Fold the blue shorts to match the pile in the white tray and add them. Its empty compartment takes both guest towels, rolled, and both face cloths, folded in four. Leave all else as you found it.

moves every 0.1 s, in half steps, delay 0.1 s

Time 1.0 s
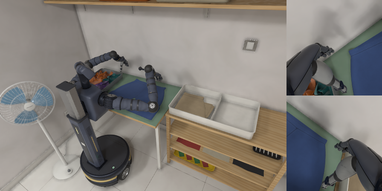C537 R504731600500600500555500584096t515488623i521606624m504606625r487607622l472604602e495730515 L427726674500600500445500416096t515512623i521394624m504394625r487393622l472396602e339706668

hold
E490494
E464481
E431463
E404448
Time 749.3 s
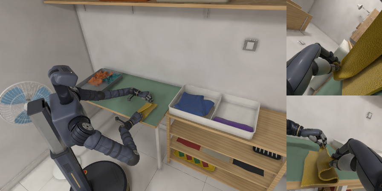C537 R463768532525563573565433536000t516542626i520555627m504551627r487547622l472549610e459741412 L492768577570567476451570551000t516458626i525445627m506447627r490457556l478458550e379737570

R492508504e500502510 L494508505500500497500
R492508504 L495508504
R493508503 L493508503498500499500
R493508503 L492508504
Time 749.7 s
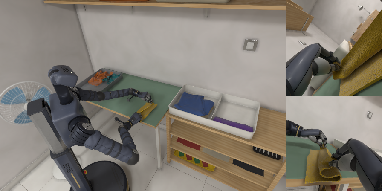C537 R462769533525563573565433535000t516542626i520555627m504551627r487547622l472549610e458741414 L491770578571566476452571551000t516458626i525445627m506447627r490457556l478458550e379738570

R493508503 L492508504
R494508505 L494508505
R494508505 L494508505
R492506504 L492508504
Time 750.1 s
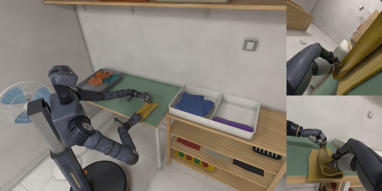C537 R461771534525563573565433535000t516542626i520555627m504551627r487547622l472549610e457742415 L489772579571566475452572551000t516458626i525445627m506447627r490457556l478458550e378738570

R490506503 L492508504
R492508504 L492508504e499496504
R492508504 L492508504e499496504
R493506503 L494506505e499498502
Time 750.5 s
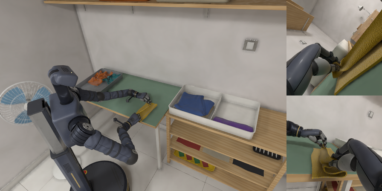C537 R459773535525563573565433535000t516542626i520555627m504551627r487547622l472549610e456744416 L487774579571566475452572551000t516458626i525445627m506447627r490457556l478458550e378738570

R496504502 L496504502e499502502
hold
hold
R497498500 L499500502
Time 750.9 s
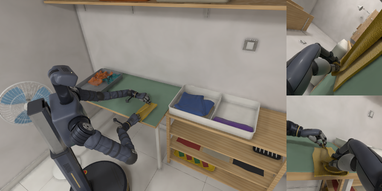C537 R458774535525563573565433536000t516542626i520555627m504551627r487547622l472549610e455744417 L487774580571566475452572551000t516458626i525445627m506447627r490457556l478458550e377738570

R496500502 L496500502
R492500504 L494500505
R488500506499502502500 L490500507
R484500508 L486500509500502497500
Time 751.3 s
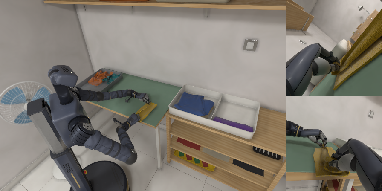C537 R456774536525563573566433535000t516542626i520555627m504551627r487547622l472549610e455745418 L485774581571566475452571551000t516458626i525445627m506447627r490457556l478458550e376738571

R483502510500500500500 L485498511
R484502508 L487498511
R488502506 L490500507
R492500504 L491500506
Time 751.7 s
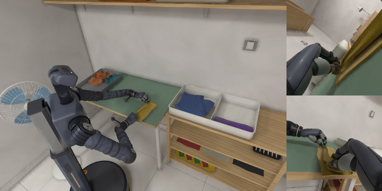C537 R453774538525563573566433535000t516542626i520555627m504551627r487547622l472549610e453746420 L483774583572565474453572551000t516458626i525445627m506447627r490457556l478458550e375738571

hold
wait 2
Rt501519493i500486495m500493496r500502500l500502500 Lt500482494i497510497m500508496r500500501l500500501
Rt500506497i501495498m500502498r500508500l499506500 Lt499494497i499502498m500500497r500501502
Rt499492499i500506499m500512500r500515500l498518501 Lt499508499i499494499m500491499r500501505l501502505
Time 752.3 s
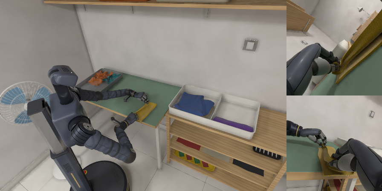C537 R453774539525564573566433535000t516542626i521555627m504551627r487547622l472549610e453747420 L482774583572565474453572551000t516458626i525444627m506447627r490457556l478458551e374738572

R498500499t499487499i499509499m501516501r500515500l499515500 Lt499513499i500489500m500489499r500502505l501503508
Rt499486499i499510498m501512499r500511500l501511499 Lt498515498i499491499m500489500r500501504
Rt499491499i500506499m500505498 Lt499509499i500495499m500495500
Rt500497500i500502500m500500499 Lt500503500i500500499r500500502
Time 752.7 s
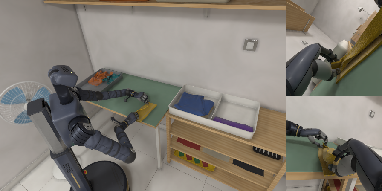C537 R453774538525564573566433535021t515530624i521565625m504565626r487564622l472566609e452747420 L482774584572565474453572551020t515470624i524435626m506435625r490459562l479461558e374738572

Ri500499500 Lr500500502l500500501
Ri500499500m500499500 Lr500500502
Rt500501500 Lt500499500r500500502
hold
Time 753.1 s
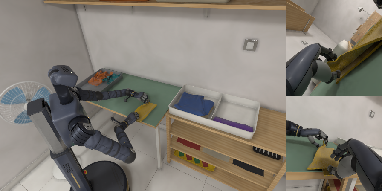C537 R453774538525564573566433535022t515528625i521565625m504565626r487565622l472567609e452747420 L482774583572565474453572551022t515472625i524435625m506435625r490459564l478461560e374738572

Lr500501501
Lr500501501
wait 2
R496500502t500495500i500505500m500505500r500505500l500506500 L495500504t500505500i500495500m500495500
R492502501e501498506 L490500507500500503500
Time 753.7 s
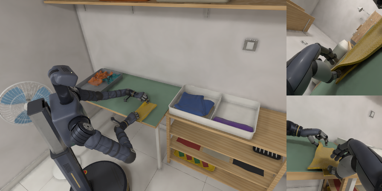C537 R453774538525564573566433535021t515529624i521565625m504565625r487565622l472567609e452747420 L482774583572565474453572551021t515471625i524435625m506435625r490460566l478461560e374738572

R487502501 L485500511502498504500
R484502501m500502500 L481500513502498504500
R483502500 L478500516502498504500
R484500498 L478500516502498504500
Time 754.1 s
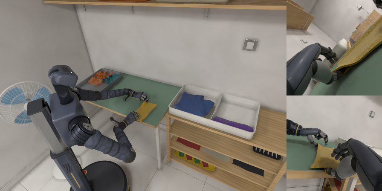C537 R450774539525564573566433535031t515524624i521570625m504570625r487570622l472573609e452747421 L479774586570567476451570551030t515475624i524430625m506430625r490460566l478461560e371738573

R482500497 L478498514504498505500
R481500496 L478498514504498505500
R479498492 L478496514504500505500
R480498490 L478496514503500507500
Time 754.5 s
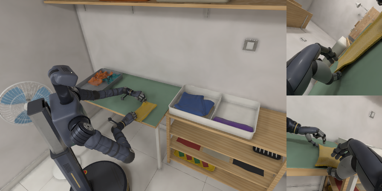C537 R446775538525564573566433535031t515524624i521570625m504570625r487570622l472573609e450748421 L474774589568570478448567552031t515476624i524430625m506430625r490460566l478461560e366738575

R481498489 L476496512503498507500
R482496487e501502496 L477494511504498505500
R485496487501498498500 L480492510504498505500e474486518
R491496486501496496500 L481492509504500505500e478486516
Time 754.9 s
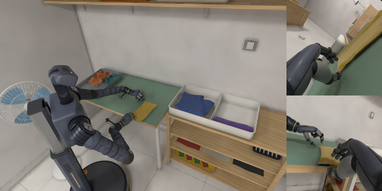C537 R442774536525563573566433535031t515524624i521570625m504570625r487570622l472573609e449750420 L469773592565573481444564553031t515476624i524430625m506430625r490460566l478461560e360736578

R492496484501496496500 L483488507502498504500
R492494484501496496500 L482486504502498504500
R492492484501494496500 L482484504502500504500
R493492483501494496500 L482482504502500504500
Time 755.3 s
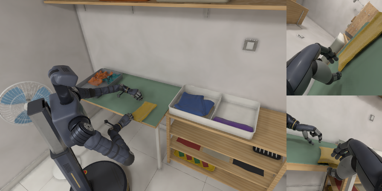C537 R440773532525562574562431537031t515524624i521570625m504570625r487570622l472573609e450749416 L464771594563576483441560554031t515476624i524430625m506430625r490460566l478461560e354733582

R497490480501494496500 L481478499502500504500
R498488479501494496500 L482476497502498504500
R500488480501494496500 L482474497503498502500
R501488478501496496500 L484474495503500502500
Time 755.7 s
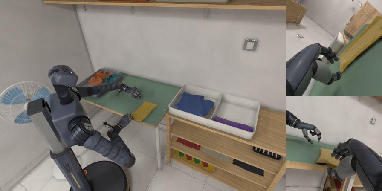C537 R439771529524561575559429539031t515524624i521570625m504570625r487570622l472573609e452748413 L461767594561578485439558554031t515476624i524430625m506430625r490460566l478461560e349731584

R502490484501496496500 L488478496500500503500
R502494487 L491486496
R502496494 L495492496
hold
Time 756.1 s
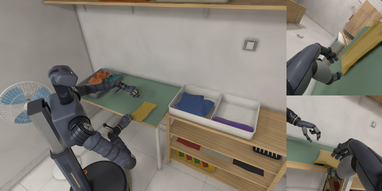C537 R439769525523560576555427541031t515524624i521570625m504570625r487570622l472573609e453746409 L458762593559579486438556555031t515476624i524430625m506430625r490460566l478461560e345728585

hold
hold
R506496502494498501500t500506500i500492500m500491500r500494500l500491500 L501494496501496506500t500507500i500494500m500494500
R511492505489494502500i500490500m500489500l500489500e524478505 L499486494499490512500
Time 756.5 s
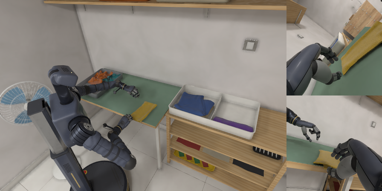C537 R439769525523561576555428541031t515524624i521570625m504570625r487570622l472573609e454746408 L458762593559580486437556554031t515476624i524430625m506430625r490460566l478461560e344728585

R517490510485492504500i500495500m500495500r500494500l500495500e531468508 L499480492497484518500t500505500
R521488512480490503500t500505500i500496500m500496500r500494500l501496500 L498476489496480522500
R523486512480490503500t500504500 L498474489496480522500
R523488512479490505500t500502500i500499500m500499500l500498500 L495476489496480522500
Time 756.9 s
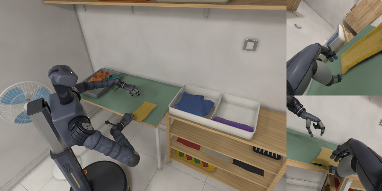C537 R443767527517570569554435553015t515531625i521561626m504561626r487562622l473563609e459740410 L457758591549587491424547545043t515482624i524424625m506424625r490460566l478461560e341721589

R522490514478490504500t500506498i500496499m500498499 L497478488496480522500
R521490515478490504500t500502500i500499500m500500499 L497478488496480522500e501450518
R520492517478490504500 L497482488495480524500
R521494515478490504500 L495486489495478524500
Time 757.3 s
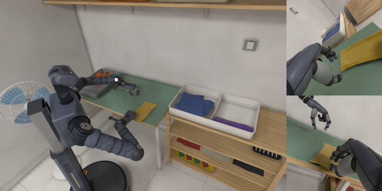C537 R448765530510581558551446566009t515535624i521559625m504559625r487560622l472562609e467731413 L456754589535594495412534532043t515482624i524424625m506424625r490460566l478461560e340711593

R518496516479490505500m500500501 L494492488495478521500
R520496517481492506500e528446530 L494494488494478518500
R519498519482496504500 L494498488493474510500
R520498520485500504500 L491498489492472501500
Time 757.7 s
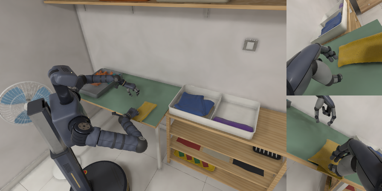C537 R452765533504590544549460578010t515534625i521559625m504559626r487560622l472562609e474717421 L454752586521598496403522512043t515482624i524424625m506424625r490460566l478461560e341706595

R519500521485502507500 L488500489490470497500
R522502521487502508500 L488500489491470496500
R521504522488502506500 L489500487491470496500
R521506522486502505500 L489500487491470496500
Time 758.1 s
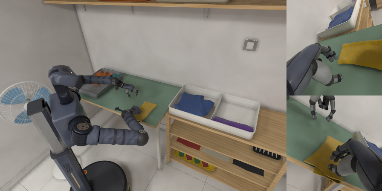C537 R457765538499594535551470581010t515534625i521559625m504559626r487560622l472562609e475712427 L452752584525597495404524489043t515482624i524424625m506424625r490460566l478461560e337706595

R519506521486502505500e503468537 L489500487490470497500
R519506521486502505500 L487500488490472497500
R519508519485502507500 L485500487491472496500
R516508519485502507500 L486500485491470496500
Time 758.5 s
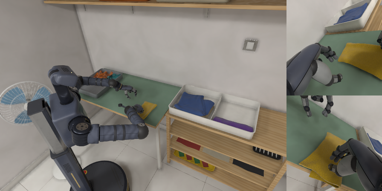C537 R460767541496596526553480582010t515534625i521559625m504559626r487560622l472562609e476707433 L449752582528596493408525470043t515482624i524424625m506424625r490460566l478461560e335707594

R514508515486502505500 L485500484490470497500
R512508511488502506500 L485500484492472497500
R509508509491502506500 L481502481496474492500
R505508506493502503500 L479504478499476487500
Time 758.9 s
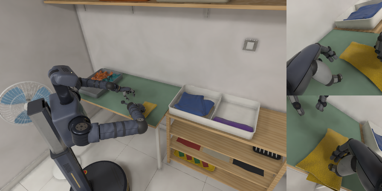C537 R463769544491598517555491583010t515534625i521559625m504559626r487560622l472562609e475703440 L446752578533594494418525449043t515482624i524424625m506424625r490460566l478461560e333710593

R502508504 L475506477504478481500e480512490
R503508502 L472510474506480477500
R504510501 L468512469509482477500
R504512501 L467514467509484477500
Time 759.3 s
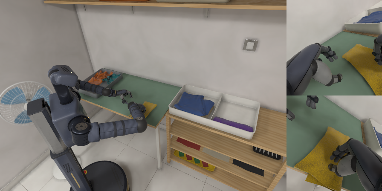C537 R464771545491599515556493583010t515534625i521559625m504559626r487560622l472562609e474702442 L441753573546589503432538438043t515482624i524424625m506424625r490460566l478461560e328713591

R502512501 L465516467509484477500
R502512501 L465518467509482477500
R500510500 L471514472507486480500
R500506500 L480508480505490486500
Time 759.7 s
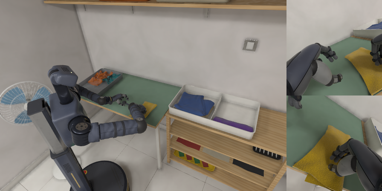C537 R464774545491598515556493583010t515534625i521559625m504559626r487560622l472562609e474704442 L434757567560579515448553433043t515482624i524424625m506424625r490460566l478461560e323721586

L490504490
R500502500
hold
hold
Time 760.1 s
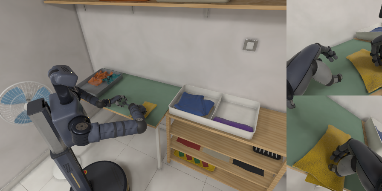C537 R464774545491598515556493583010t515534625i521559625m504559626r487560622l472562609e473705442 L432757565562576518452556432043t515482624i524424625m506424625r490460566l478461560e322725583

R500502500
R500506500
R500508500
R500508500
R498508499
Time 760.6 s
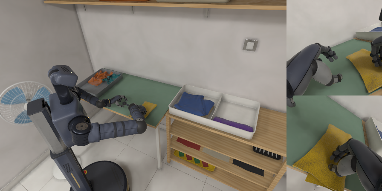C537 R464776545491598515556493583010t515534625i521559625m504559626r487560622l472562609e473706443 L432757565562576518452556432043t515482624i524424625m506424625r490460566l478461560e322725583

R500508497
hold
hold
hold
